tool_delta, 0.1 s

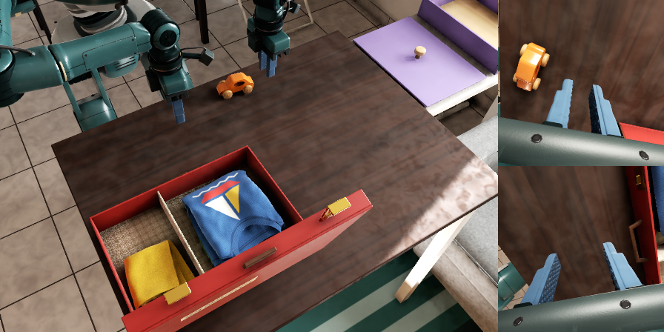R -166 774 724, 2 100 -4, 39 -5 -92, 54. L 45 785 871, 0 100 0, 53 0 -85, 22. Base. Camera 924, 0 81 59, 100 0 0

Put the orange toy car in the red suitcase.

R525460505502500502500 L500500500 B500500500
